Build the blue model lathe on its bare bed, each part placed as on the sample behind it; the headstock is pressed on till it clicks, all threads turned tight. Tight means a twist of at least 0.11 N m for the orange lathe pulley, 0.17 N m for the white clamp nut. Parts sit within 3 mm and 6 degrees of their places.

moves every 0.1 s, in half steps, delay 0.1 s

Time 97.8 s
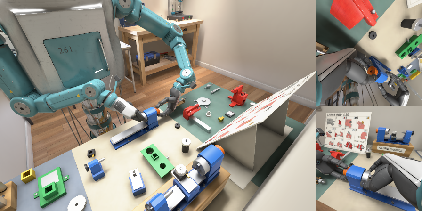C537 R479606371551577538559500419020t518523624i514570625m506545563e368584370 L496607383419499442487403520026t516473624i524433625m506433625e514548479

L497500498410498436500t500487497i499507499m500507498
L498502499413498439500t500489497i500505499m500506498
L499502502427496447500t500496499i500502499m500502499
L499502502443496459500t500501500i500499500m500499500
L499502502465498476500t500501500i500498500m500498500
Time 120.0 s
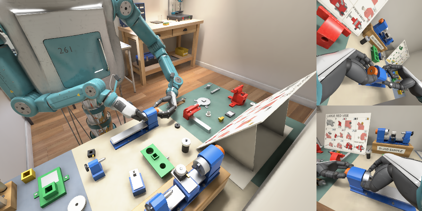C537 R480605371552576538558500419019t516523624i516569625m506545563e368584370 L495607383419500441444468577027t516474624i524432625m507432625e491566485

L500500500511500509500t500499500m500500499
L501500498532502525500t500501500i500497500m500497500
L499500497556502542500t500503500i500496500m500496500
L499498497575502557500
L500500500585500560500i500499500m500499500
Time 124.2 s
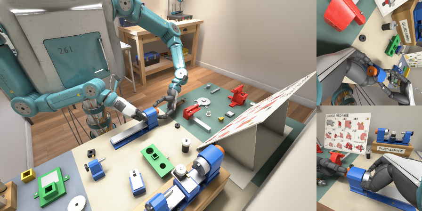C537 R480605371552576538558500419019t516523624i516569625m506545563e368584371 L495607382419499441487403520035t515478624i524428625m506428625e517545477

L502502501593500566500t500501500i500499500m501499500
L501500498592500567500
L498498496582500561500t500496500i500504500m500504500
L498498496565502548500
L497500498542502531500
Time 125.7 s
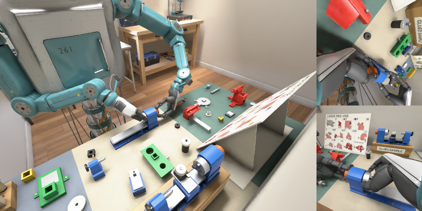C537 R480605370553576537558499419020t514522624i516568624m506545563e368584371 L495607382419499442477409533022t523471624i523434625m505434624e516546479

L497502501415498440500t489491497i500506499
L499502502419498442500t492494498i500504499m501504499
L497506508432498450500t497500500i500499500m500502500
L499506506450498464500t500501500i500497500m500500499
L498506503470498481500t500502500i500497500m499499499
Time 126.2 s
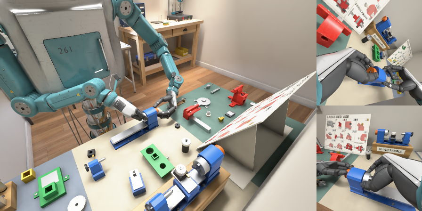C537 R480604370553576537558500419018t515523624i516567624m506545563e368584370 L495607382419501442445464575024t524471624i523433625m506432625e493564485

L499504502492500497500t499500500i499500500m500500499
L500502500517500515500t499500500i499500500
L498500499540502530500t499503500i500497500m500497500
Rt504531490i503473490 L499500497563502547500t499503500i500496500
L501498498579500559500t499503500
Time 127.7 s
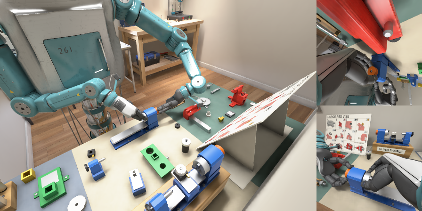C537 R480604370553576538559500419018t515523624i515567624m506545563e368584370 L496607382419500441542428444029t515475624i524432626m506432625e520550454

L498500499t501489498i499505499m500503499
Lt501485496i499507498m499506498
hold
Lt501485496i499508498m500506498
hold
L500500500492500495500
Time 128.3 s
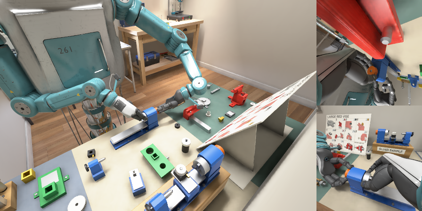C537 R480604370553576538559500419018t515523624i515567624m506545563e368584370 L496607382420499441542429444025t515473624i524433625m506433624e520550453

L500500500476500482500m500505499e506486528
L500502500453500466500
L500502500430500449500
L500500500414500437500
L500500500408500433500t496486497
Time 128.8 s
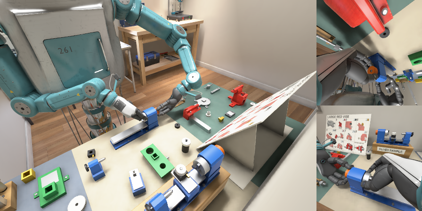C537 R480604370553576538558499419018t515523624i516567624m506545563e368584370 L496607382419499441513402484023t520472624i523434625m506433625e520546468

L499500502416500438500t493488497i500506499
L499500502434498451500t490491497i500505499m500504498
L497502505456500468500t488495498i500502500m500503499
L496504507479500484500t489498499i500499500m501503499
L496504502493500496500t492498499m501502499
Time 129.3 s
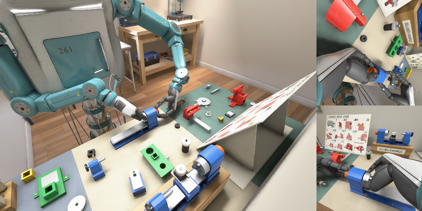C537 R480604370553576537558499419018t515523624i516567624m506545563e368584370 L496607382419500441476409534023t520471624i524434625m506432625e515546479

hold
Lt492495499m500504499
Lt496490497i499504499m500505498
Lt498486496i499506499m500507498
Lt499489497i499504499m500505498
Lt500496500i500501500m500502500
Rt505531489 Lt500501500i500499500m500499500
Lt500502500i500498500m500498500
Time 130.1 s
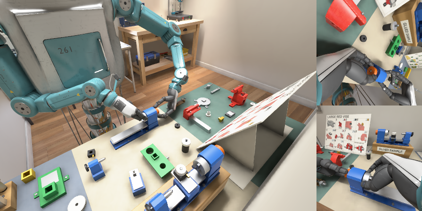C537 R480604370553576538558500419018t515523624i516567624m506545563e368584370 L495607382419500441476409534026t515473624i524433625m506432625e515546480

L500500500t499502500i500498500m500498500
Lt500502500i500497500m500497500
Lt500503500i500497500m500497500
Lt500504500
Li500498500
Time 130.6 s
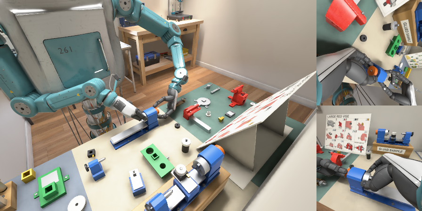C537 R480604370552576538559500419017t517524624i516568625m506545563e368584370 L495607382419500441476409534034t515478624i524429625m506428625e515546480

Lm500499500
hold
hold
L502500501518500513500
L502500501539500529500e525484471
Rt503530490i504472489 L503502499563500547500
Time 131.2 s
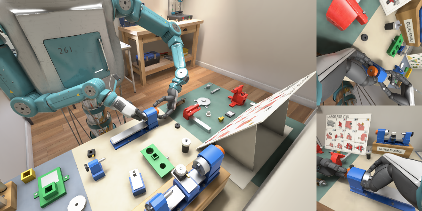C537 R480604370553576538559500419017t517524624i516568625m506545563e368584370 L495607382419499441485404522037t514479624i524428625m506427625e517545477

L503502499581500558500
L501502498589502565500
L501500498587502564500t501497500i500502500m500502500
L501500498573502553500t501495500i500504500m500504500
L500500500555502540500i500504500
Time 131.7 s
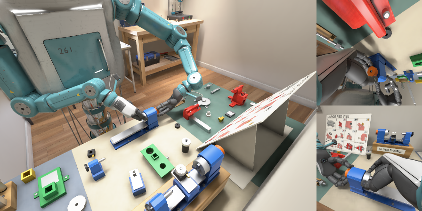C537 R480604370552576538559500419017t516524624i515568624m506545563e368584370 L496607382419499441535419454033t515477624i524429625m506429625e521549458

L500500500531500522500t500496500i500504500m500504500
Lt500501500i500504500m500504500
Lt500498499i499501500m500501500
Lt501489498i499504499m500503499
L500500500497500498500t502482495i498507498m500506497
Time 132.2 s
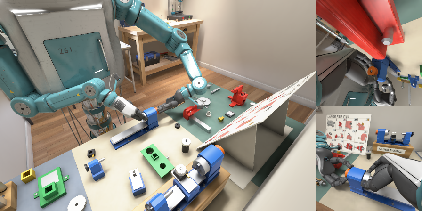C537 R480604370552576538559500419017t516524624i515568625m506545563e368584370 L496607382420500441542429443026t515474624i524432625m506432625e521550453

L500502500492500495500t502481495i499509498m499508497
L500502500474500481500t502481494i499511497m499509497
L500502500456500468500e505480548
L499500502446500462500t500483496i499509498m500507498
L500500500445500460500t498482495i498510498m501507498
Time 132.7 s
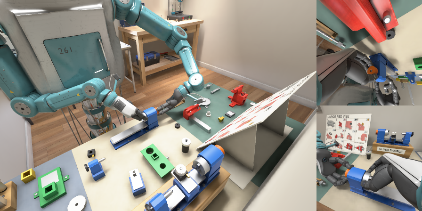C537 R480604371553576538559499419018t516523624i516567624m506545563e368584370 L495607383419499441523408470023t520472624i524433625m505435624e521547462

L501500498446500459500t495481494i498510497
L501500498449500461500t493482494
L501500498465500476500t491482494i499511497
hold
L500500500t489483494
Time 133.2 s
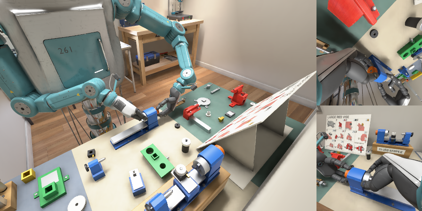C537 R480604370553576537558499419018t515523624i516567624m506545563e368584370 L496607382419499441502400498022t522471624i524434625m506434625e520545471

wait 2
L500500500498500499500t494491498i500505499m500504499
Lt501500500i499500500m500501500
Lt500501500i500499500m500499500
Lt499502500i500498500m500498500
L500500500t498502500i500498500m500498500
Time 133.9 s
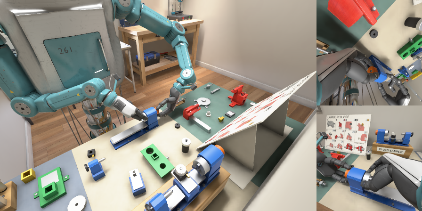C537 R480604370553576537558499419017t516523624i516567624m506545563e368584370 L496607382419499442502400498025t524472624i524432625m505433625e520545472

Lt498503500i500498500m500497500
Lt496506500i500495500m501495500
Lt494505500i500496500m501496500
Li500498500
Lt496501500
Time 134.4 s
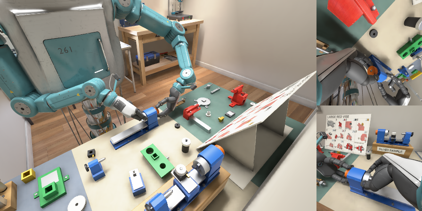C537 R480604370553576538558500419017t516523624i516567624m506545563e368584370 L495607382419499441502400499036t518478624i524427625m506427625e520545472

hold
hold
R494514499t501516496i501486496 Lt499503500i500497500m500497500
R492514497t499500500i500499500 L502502501
Rt500499500i500501500 L505502503
Rt499498500i500501500 L505500503
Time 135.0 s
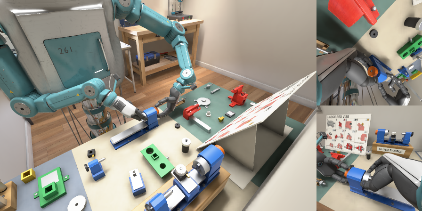C537 R480604370553576538559500419019t517522624i516569625m506545563e368584370 L496607383419499441502400499042t515481624i524425625m506425625e520545472

R495510497t499498500
Rt499498500i500500499
Rt499492499i500508500m500499504 L500500500
R500502500t499491500i500512501m500498507
Rt499494500m500498507
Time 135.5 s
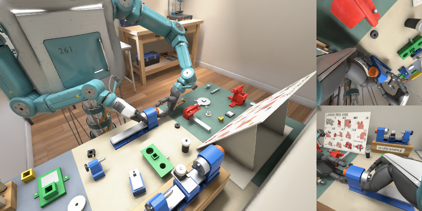C537 R479606370552577538558501419029t516516624i516576625m506544565e367584370 L496607383419499441502400499043t515482624i524424625m506424625e520544472

Rt499499500i499503500m500500506
Ri500499500m500501504
R498498499i500498500m500501503 L502500501
R495492497 L509500508
R489484491 L524496515
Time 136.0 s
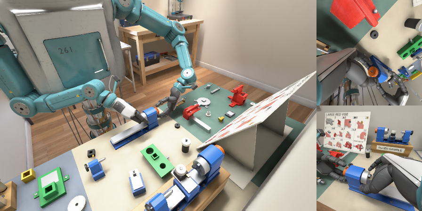C537 R479606370552577538558501419035t515513624i515581625m506544573e367584370 L497607383419499441502400499043t515482624i524424625m506424625e520544472

R481470478 L541480514500498493500
R475462461502502501500 L554456508501498487500
R478470434503506502500e487492442 L553428486501498479500
R487482416504508500500e490484423 L546410468501498472500
R493490413504508500500e493484432 L541402457501498468500
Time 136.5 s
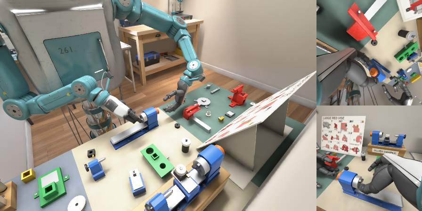C537 R474599359552577537556502417034t515513624i515580625m506544574e364582359 L508596383420509440491400498043t515482624i524424625m506424625e523534475

R494494423504508500500e497488453 L540404455501498465500
R495496447503506502500 L540418459499498464500
R498496466502504501500 L537436464500496462500
L532456468500496462500
R500500496 L527474472500496462500
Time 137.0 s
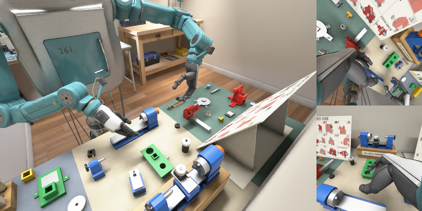C537 R473597344554576537552505414034t515513624i515580625m506544574e363580351 L518576373429534438459409497043t515482624i524424625m506424625e527527473

L524486477500496462500
L521494482501498461500
R500500500 L517496485501498461500
L514498490499496460500
L510498495501496461500
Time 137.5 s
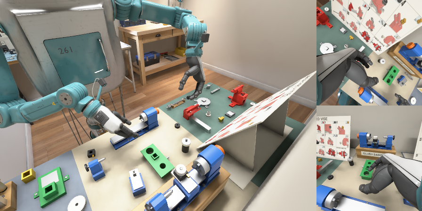C537 R473597344554576537552505414034t515513624i515580625m506544574e363580351 L525574368447557437430429495043t515482624i524424625m506424625e528527470

L508500498500496462500
L504502500500496462500
L501506506501498461500
L498512511501498461500
L495520516501496461500e497512498
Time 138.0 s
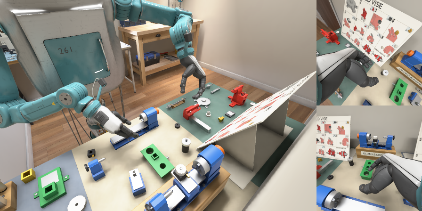C537 R473597344554576537552505414034t515513624i515580625m506544574e363580351 L527575368472572436410457492043t515482624i524424625m506424625e527529469

L489534521501496461500
L486542526501496461500
L482548529499498464500
L482544529500498467500
L486534522499498476500
